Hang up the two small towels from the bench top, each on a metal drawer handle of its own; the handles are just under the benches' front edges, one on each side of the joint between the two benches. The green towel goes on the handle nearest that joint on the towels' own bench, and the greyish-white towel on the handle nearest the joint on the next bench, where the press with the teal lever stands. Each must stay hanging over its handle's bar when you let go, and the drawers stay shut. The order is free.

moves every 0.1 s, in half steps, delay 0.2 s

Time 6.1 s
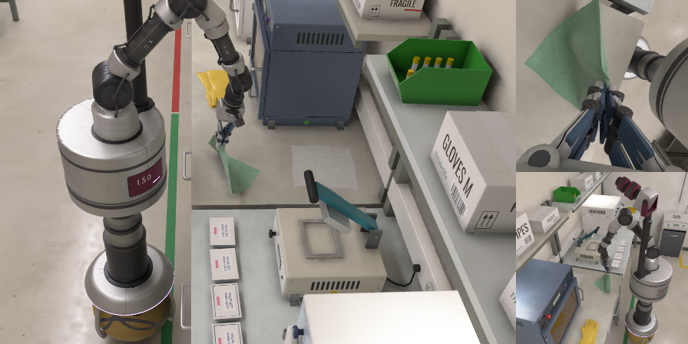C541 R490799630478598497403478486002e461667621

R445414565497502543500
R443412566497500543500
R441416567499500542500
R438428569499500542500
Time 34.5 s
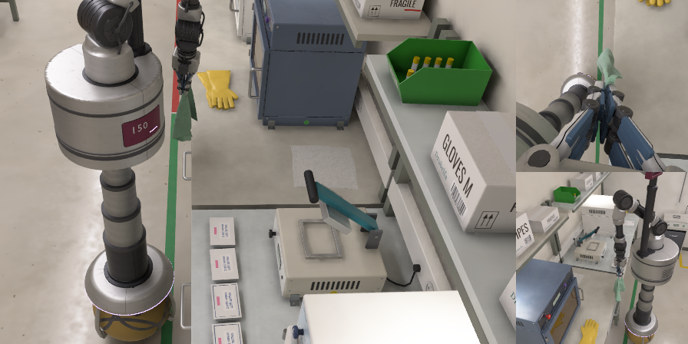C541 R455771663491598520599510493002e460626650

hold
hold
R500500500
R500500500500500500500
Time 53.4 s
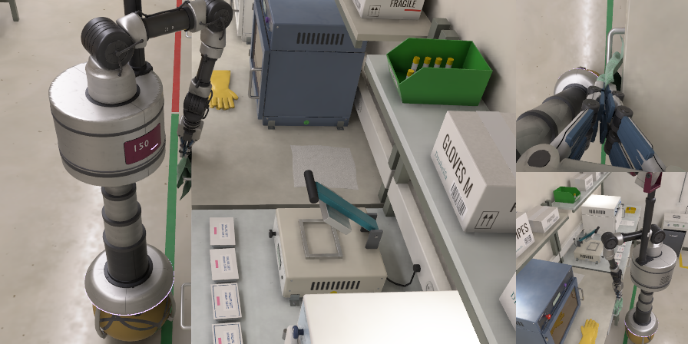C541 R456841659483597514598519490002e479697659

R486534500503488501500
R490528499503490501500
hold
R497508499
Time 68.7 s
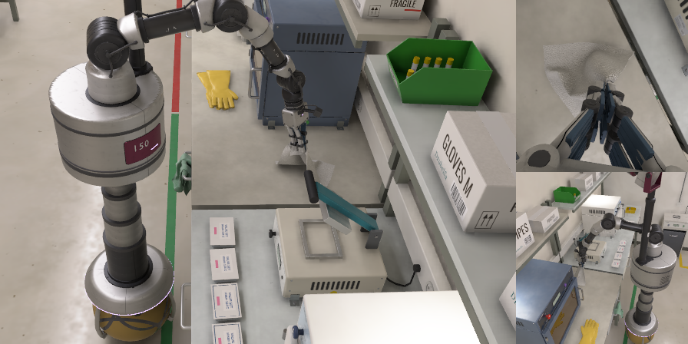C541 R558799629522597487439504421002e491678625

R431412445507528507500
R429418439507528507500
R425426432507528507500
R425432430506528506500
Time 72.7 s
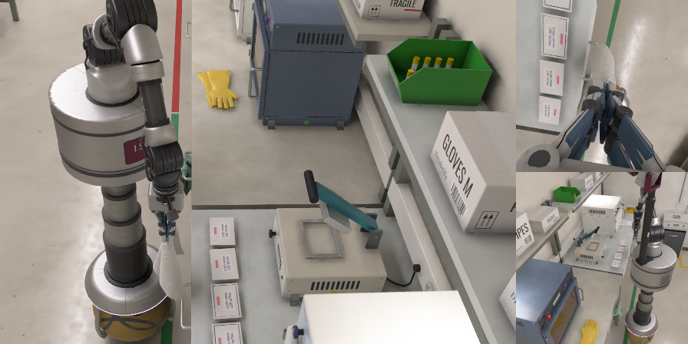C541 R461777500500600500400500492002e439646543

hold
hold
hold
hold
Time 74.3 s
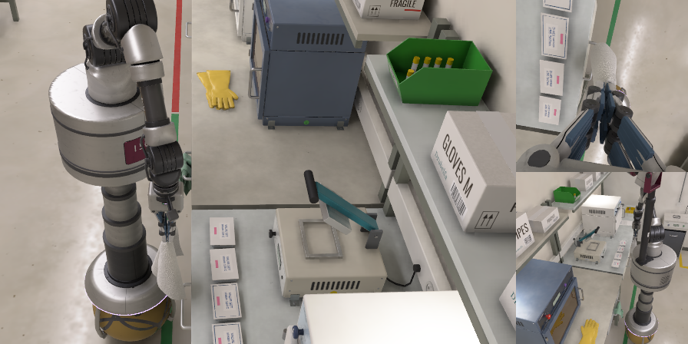C541 R461777500500600500400500492002e439646543

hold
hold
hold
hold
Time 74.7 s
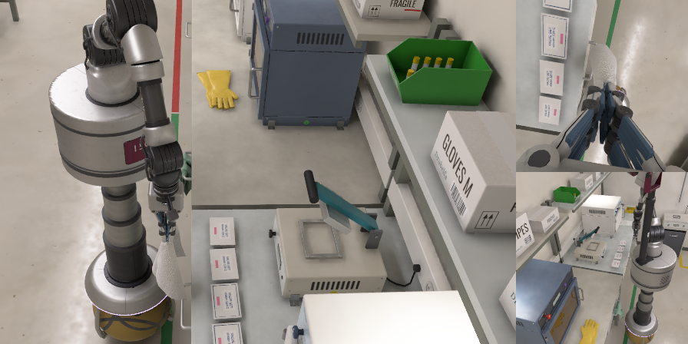C541 R461777500500600500400500492002e439646543

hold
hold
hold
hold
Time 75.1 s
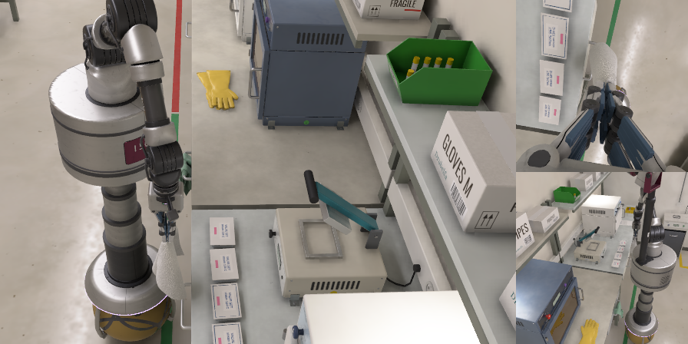C541 R461777500500600500400500492002e439646543

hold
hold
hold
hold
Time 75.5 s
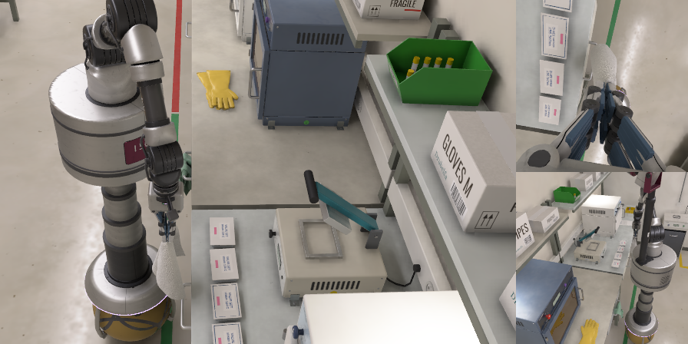C541 R461777500500600500400500492002e439646543

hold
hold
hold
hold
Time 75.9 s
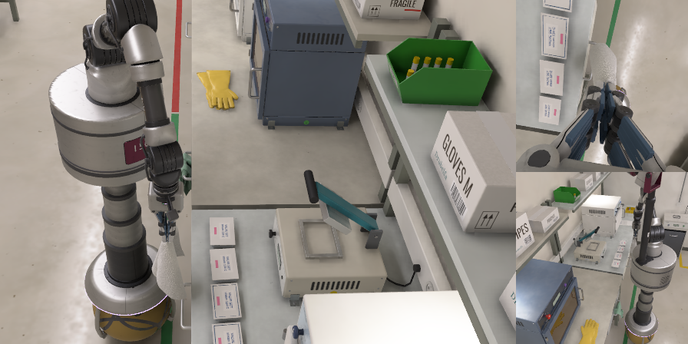C541 R461777500500600500400500492002e439646543

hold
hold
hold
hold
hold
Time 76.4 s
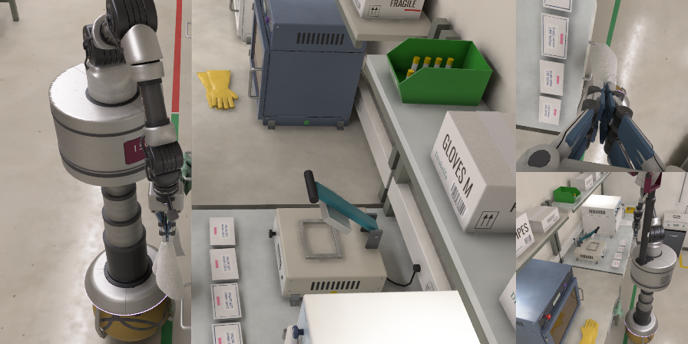C541 R461777500500600500400500492002e439646543

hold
R503508505
R506516513
R514530525
R518538531
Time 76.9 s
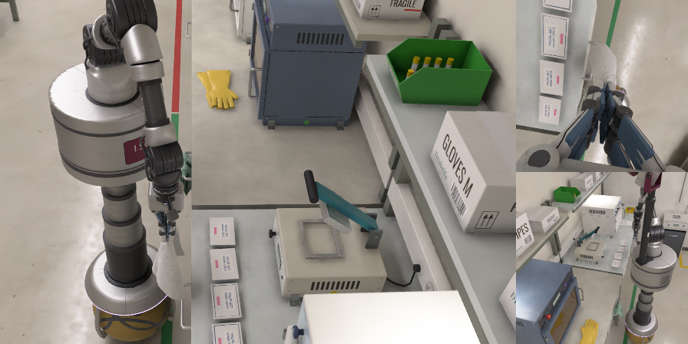C541 R461777500500600500400500492002e439646543

R518548531
R516552528
R509552518
R508552512
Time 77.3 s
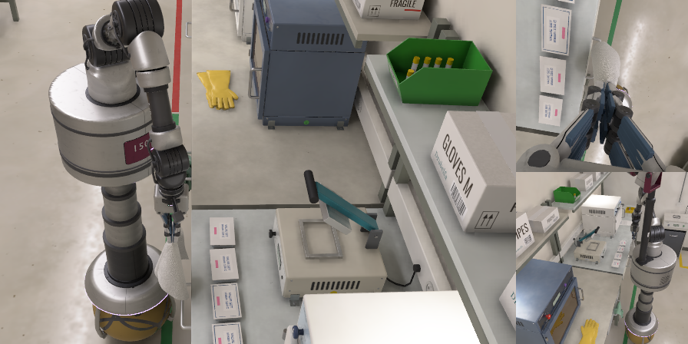C541 R464784505500600500400500492002e443649543

R506552506
R508552504
R511550502
R513548501
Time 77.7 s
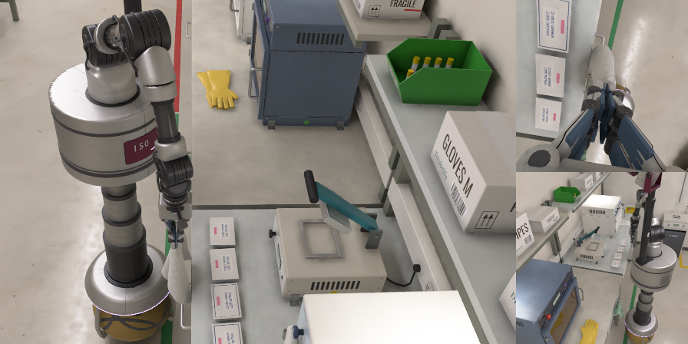C541 R465794508500600500400500492002e447656540

R516546502
R517544501
R518544502
R518544502
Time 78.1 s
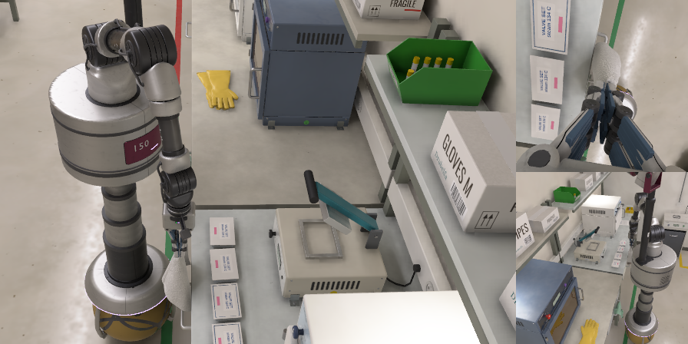C541 R468803508500600500400500492002e450664537

R516538502
R512528500
R507516500
hold
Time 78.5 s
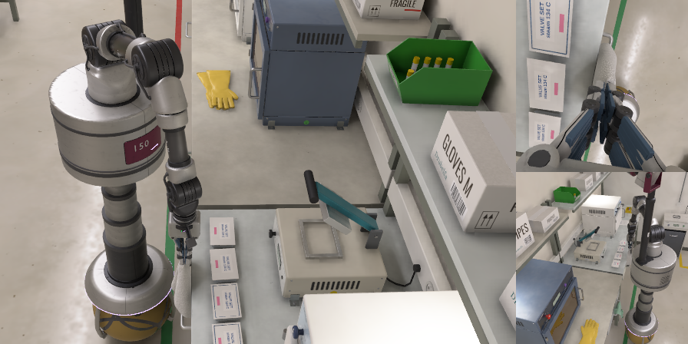C541 R471812509500600500400500492002e454672536

hold
hold
hold
hold
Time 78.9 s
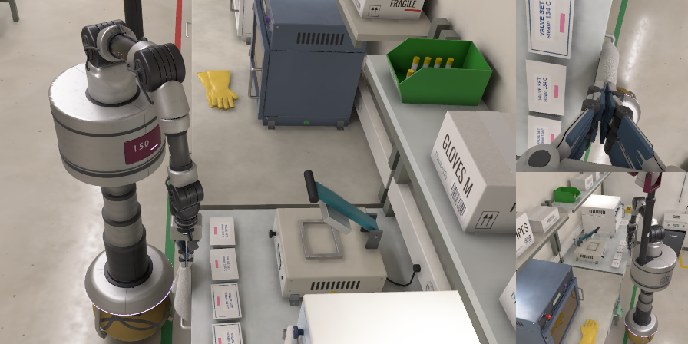C541 R472814509500600500400500492002e454674535

hold
hold
hold
hold
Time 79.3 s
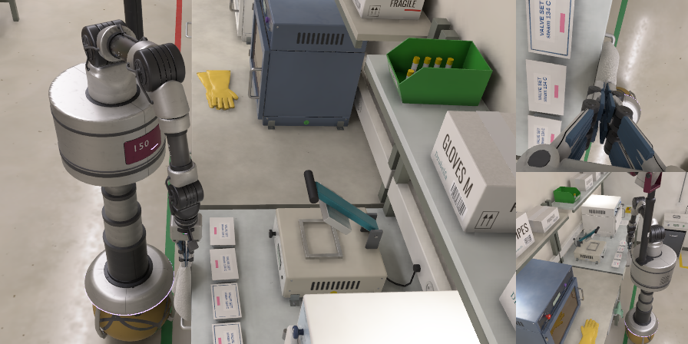C541 R472814509500600500400500492002e454674535

hold
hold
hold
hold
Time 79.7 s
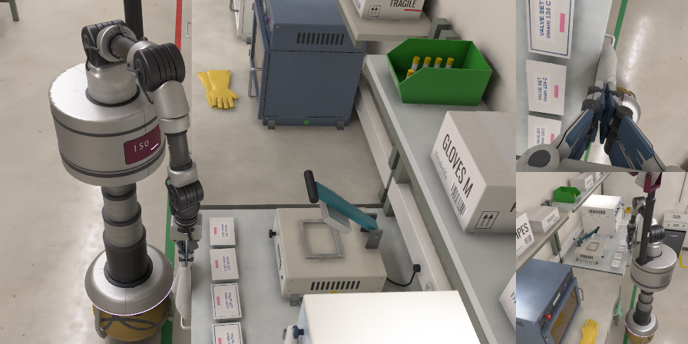C541 R472814509500600500400500492002e454674535

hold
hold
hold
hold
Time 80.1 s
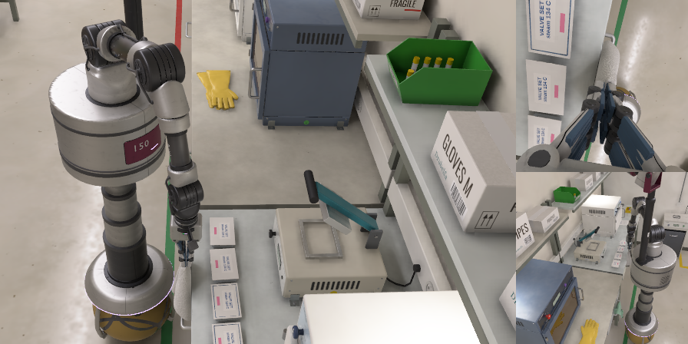C541 R472814509500600500400500492002e454674535

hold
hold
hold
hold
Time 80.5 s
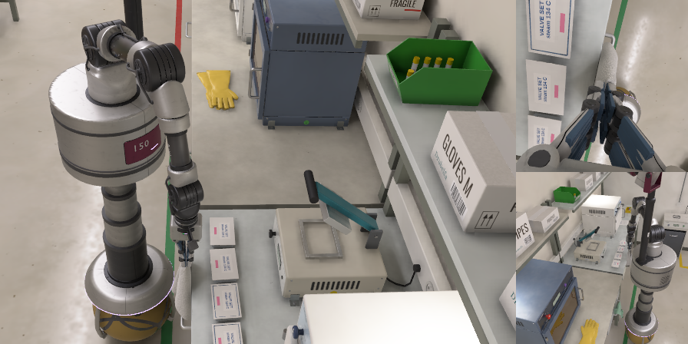C541 R472814509500600500400500492002e454674535

R503510501
R506520501
R507534503
R508540502
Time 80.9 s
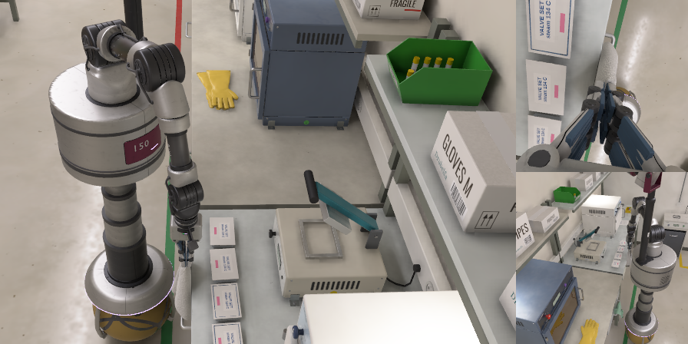C541 R472814509500600500400500492002e455674535

R507546503
R504546502
R498544501
R494542499
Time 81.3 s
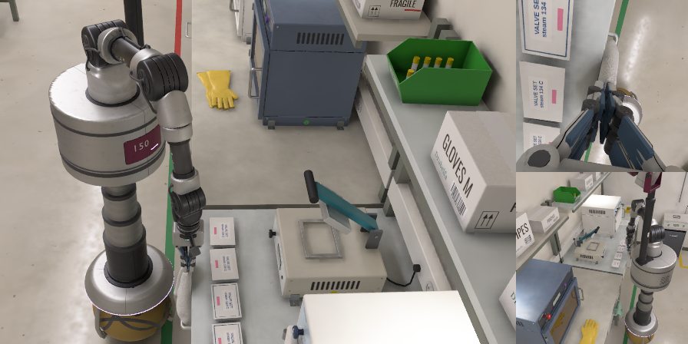C541 R473821509500600500400500492002e456681534

R489540498
R487538499
R486538500
R487538499
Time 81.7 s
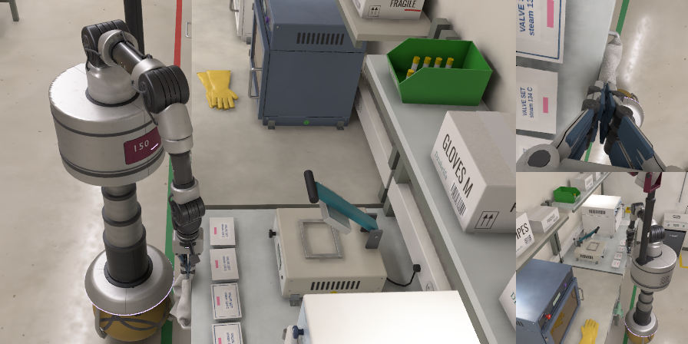C541 R473829509500600500400500492002e457688533

R486538497
R484538498
R484538498
R484538498
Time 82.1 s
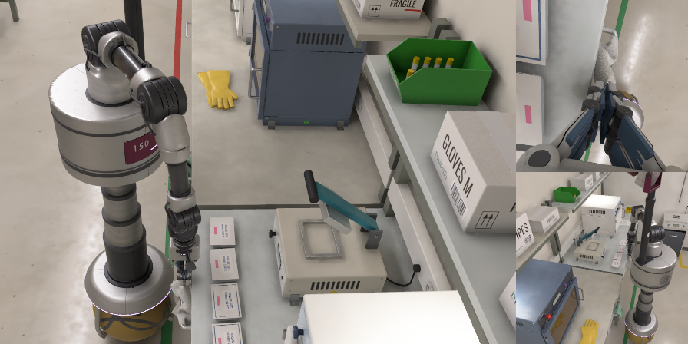C541 R470837509500600500400500492002e456695531

R486538497
R486536497
R489532498
R489528498
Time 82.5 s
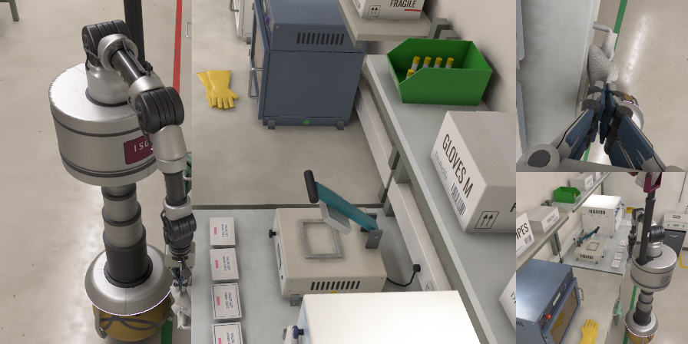C541 R467844508500600500400500492002e454702530

R493516497
hold
hold
hold
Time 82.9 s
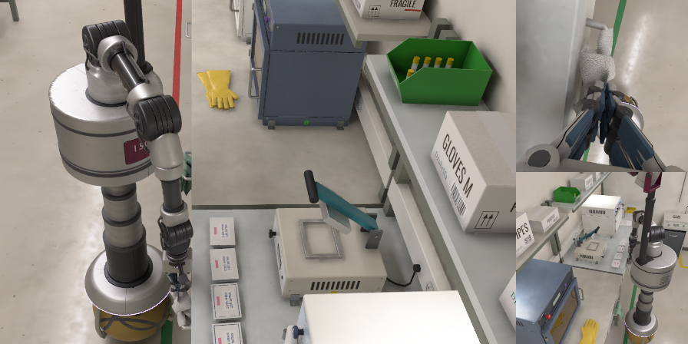C541 R465849508500600500400500492002e453707530

hold
hold
hold
hold
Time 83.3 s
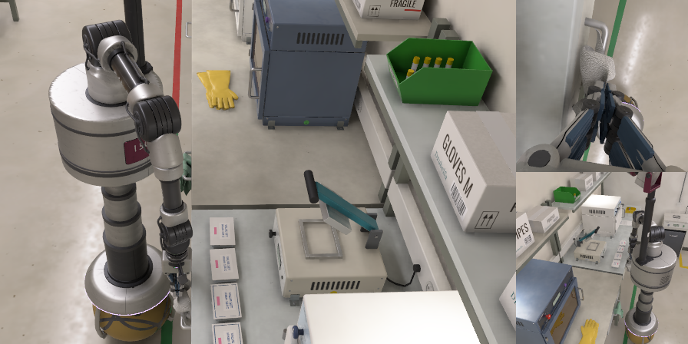C541 R465849508500600500400500492002e453707530

hold
hold
R498502501
R492508498
R483516497
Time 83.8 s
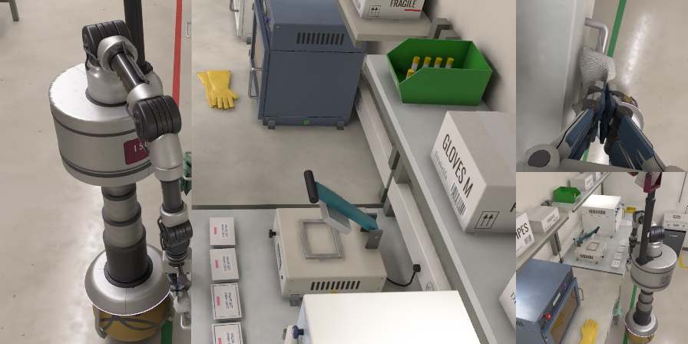C541 R465849508500600500400500492002e453707530

R470528494
R460538490
R456548491
R462552489
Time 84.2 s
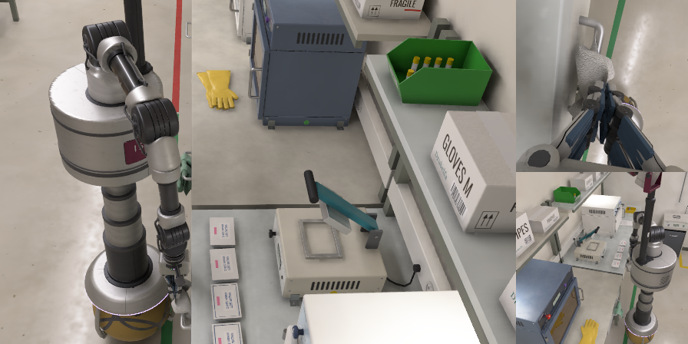C541 R462852507500600500400500492002e451709529

R471558493
R478562493
R484562494
R486562493
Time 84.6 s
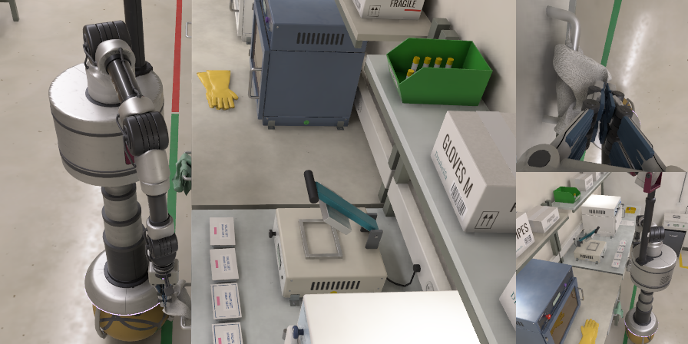C541 R455862506500600500400500492002e445719527

R490550495
R492536498
R496518498
R497508499
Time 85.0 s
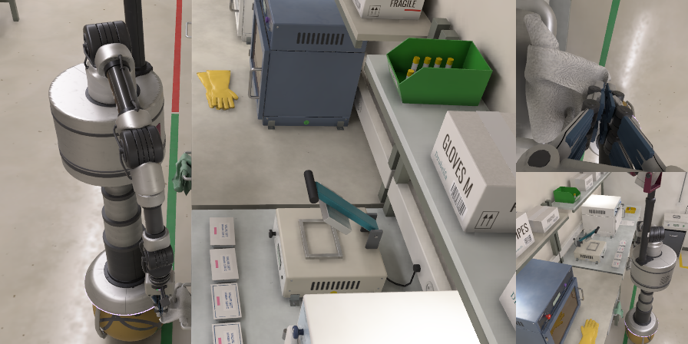C541 R452873505500600500400500492002e441732530

hold
hold
hold
hold
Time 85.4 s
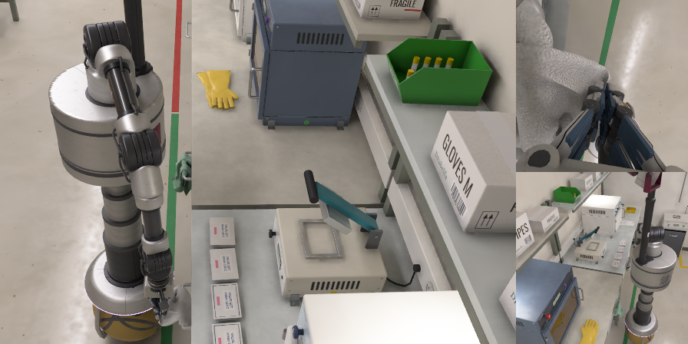C541 R452876504500600500400500492002e440734531

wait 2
R503488501
R506474501
R511452502
R514436507
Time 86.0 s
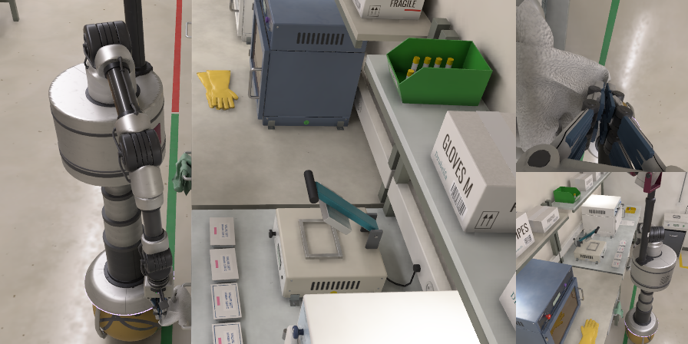C541 R452875505500600500400500492002e441734530

R520420508500502500500
R522418507
R526416507500506500500
R529418505503512501500
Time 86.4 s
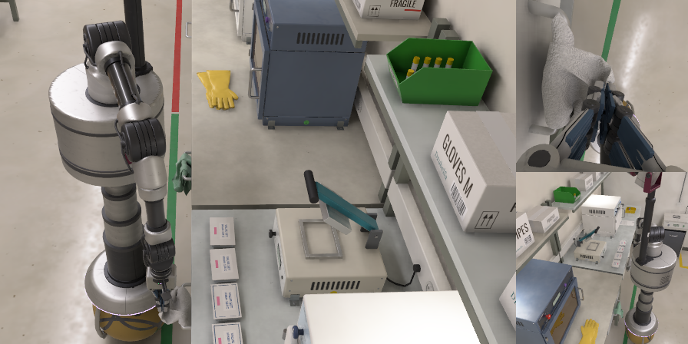C541 R454864505500600499400500493002e444721528

R532420505503514501500
R532422505503516501500
R534422504500516500500
R534426504500514500500
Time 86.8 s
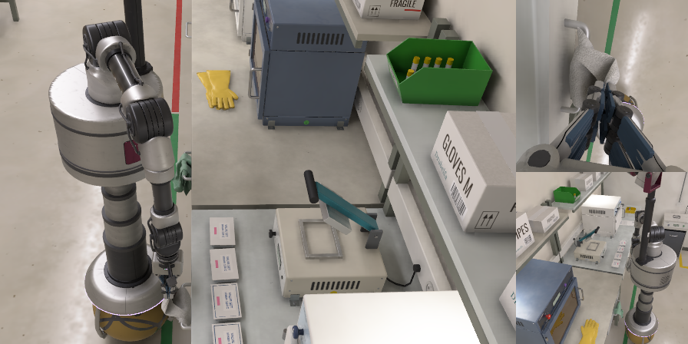C541 R459848506500600500400500499002e449705527

R534430504500514500500
R534434504500514500500
R535436503500514500500
R535440503500514500500
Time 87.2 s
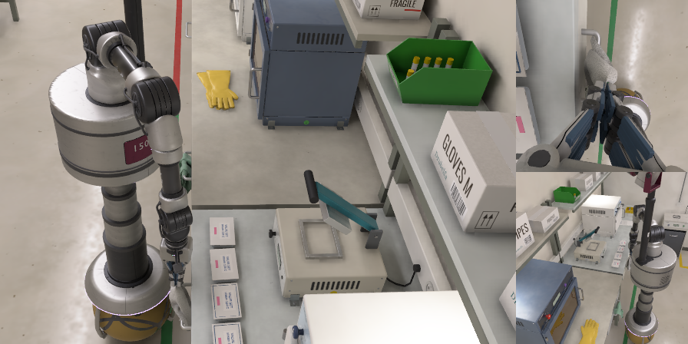C541 R466834507500600499400500508002e453692530

R533444502502514499500
R533446502502514499500
R530450502500512500500
R527456504501510502500
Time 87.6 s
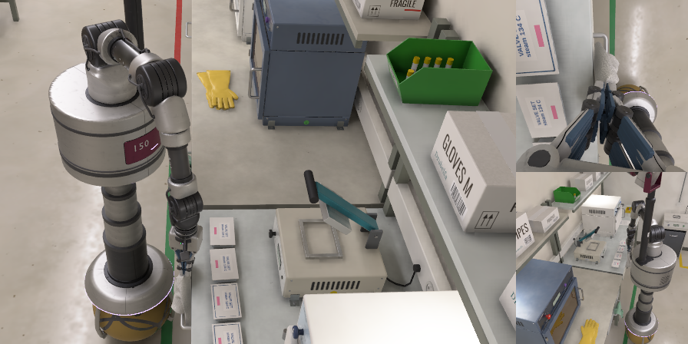C541 R472822508500600499402500518002e456681534

R523464502500510500500
R517470501500508500500
R510484501
hold
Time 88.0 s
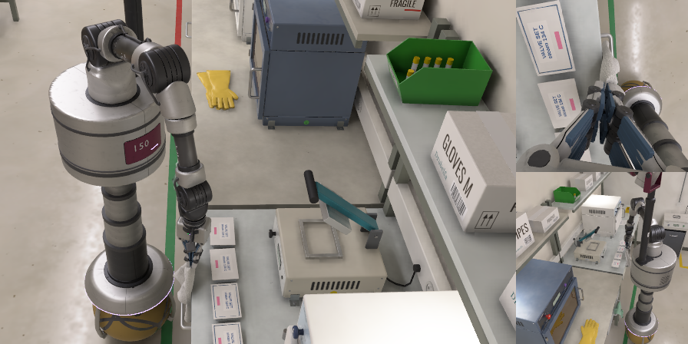C541 R478813508500600499403500525002e457675537

hold
hold
hold
hold
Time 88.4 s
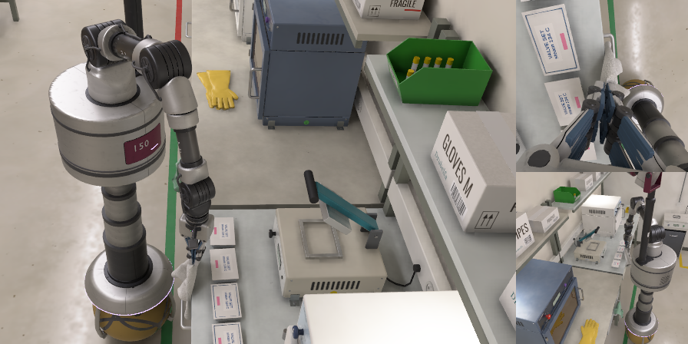C541 R479811509500600499404500527002e458673538

hold
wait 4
R504506502502502492500
R508512502503504483500
R511518502504504476500
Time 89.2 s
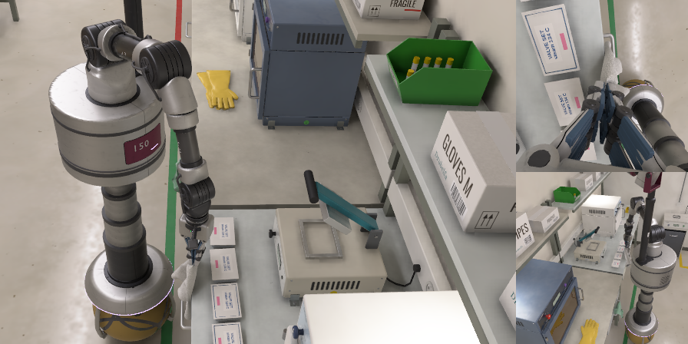C541 R479811508500600499404500527002e458673538

R511518502502504475500
R511522502502504475500
R504528499501504480500
R501536497501502483500
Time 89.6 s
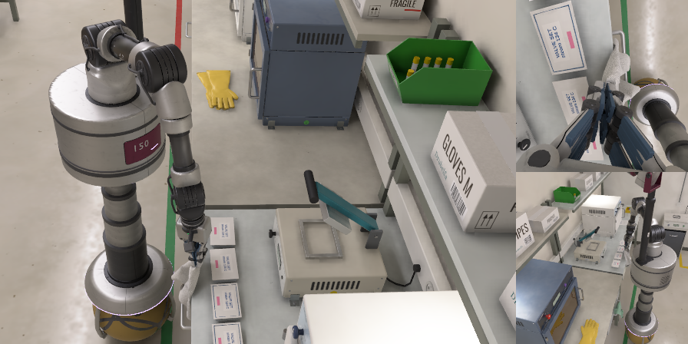C541 R481814509512599501405511529002e455675535

R496538498500500488500
R494538499501498490500
R490536499500496493500
R486536500498494494500
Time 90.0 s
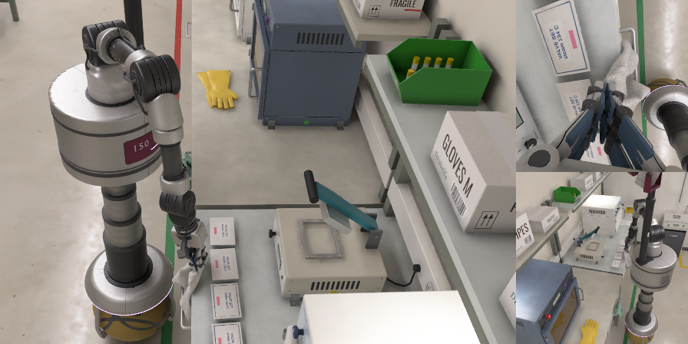C541 R481820509524597501407522531002e452680532

R480534499498492497500
R478530495496488498500
R475528498497486499500
R475528498496486501500
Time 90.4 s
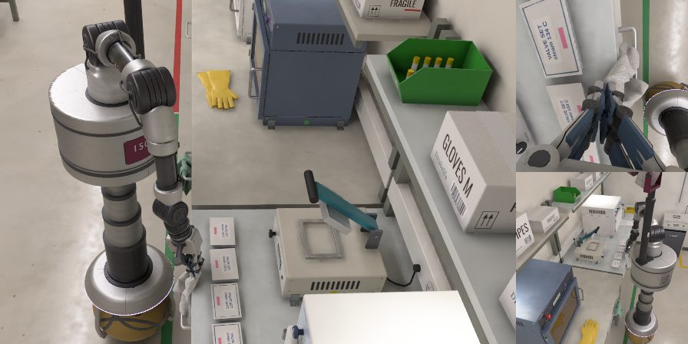C541 R479827509527596502407526527002e450687529

R473528499496486501500
R475530498496486501500
R479532497496486501500
R483536497496486501500
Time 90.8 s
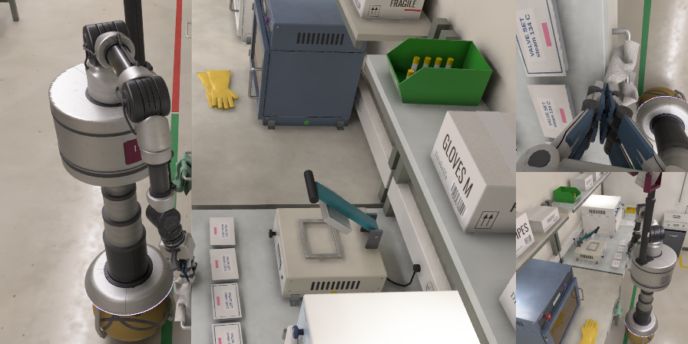C541 R474833509527596502405526518002e447692527

R487536499496486501500
R489538498496486501500
R489536498496488501500
R491536497496488501500
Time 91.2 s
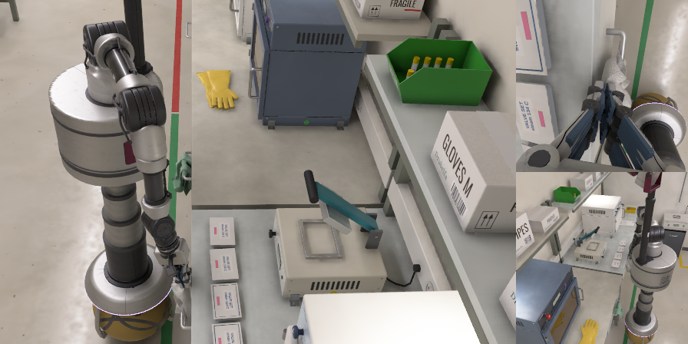C541 R470839508527596502404527508002e445698525

R490536499496488501500
R491536497496486501500
R490534499497488499500
R493526497498490501500
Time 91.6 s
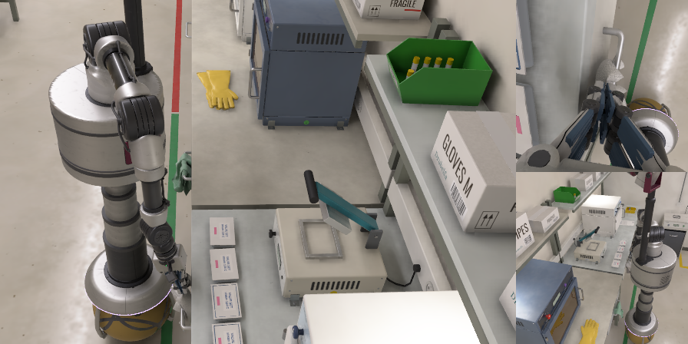C541 R468846508526596502404526500002e444704525

hold
R499504498498498501500
R500500500
hold
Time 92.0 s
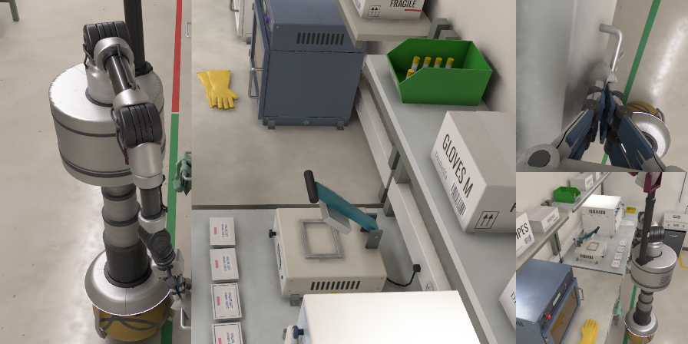C541 R467851507526597502404526493002e442710525

hold
hold
hold
hold
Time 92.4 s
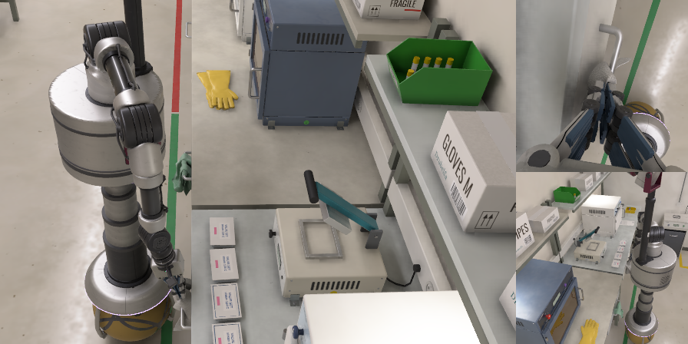C541 R467851507526597501404526493002e442710525

hold
hold
hold
hold
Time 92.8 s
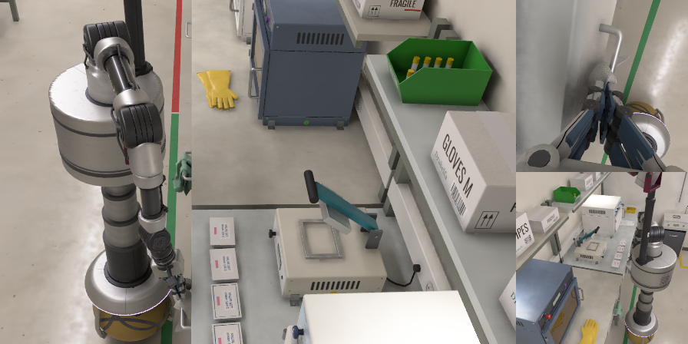C541 R467851508526597501404526493002e443709525

hold
hold
hold
R497500499
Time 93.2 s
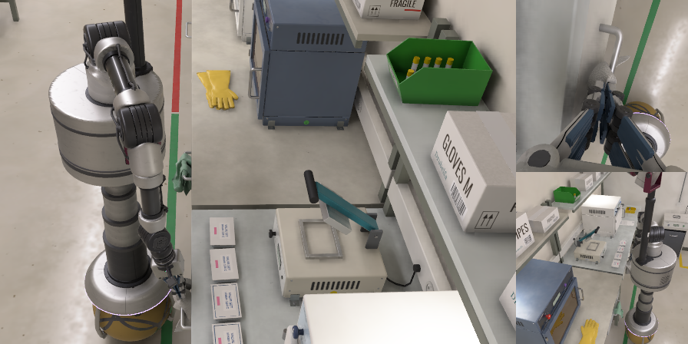C541 R467851507526597501404526493002e443709525

R492506498
R481512496499500503500
R467522493499500506500
R456528491500500507500
R454540492499500510500
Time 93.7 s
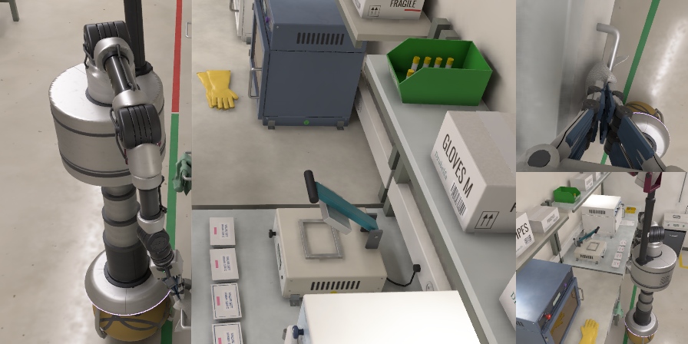C541 R465852507525597502404525493002e441710524

R458548491499500510500
R470554491498500511500
R477558491498500511500
R483560492498500511500
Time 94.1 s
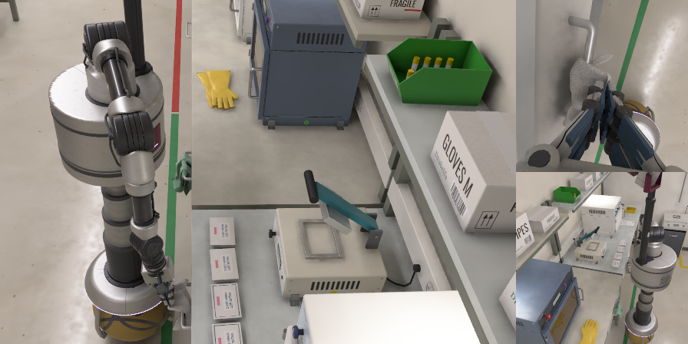C541 R457859506520598501402520492002e438717524

R486560493499500510500
R488548493498500508500
R490534495
R493516497498500504500
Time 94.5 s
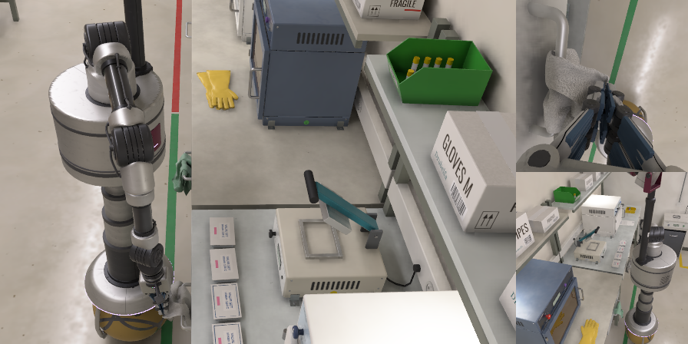C541 R453870504513599501401513492002e437728527

R497506499
hold
hold
R500500500
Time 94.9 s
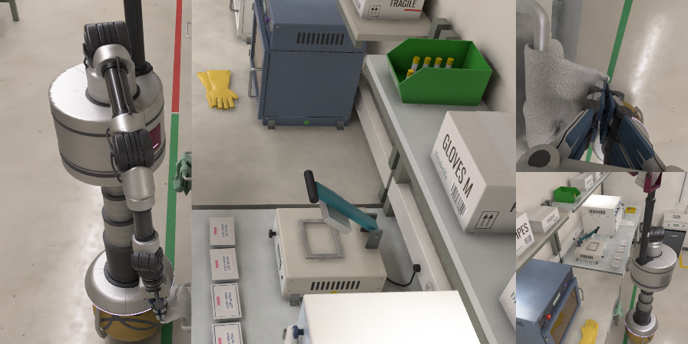C541 R452875504511599500401510492002e436733528

hold
hold
hold
hold
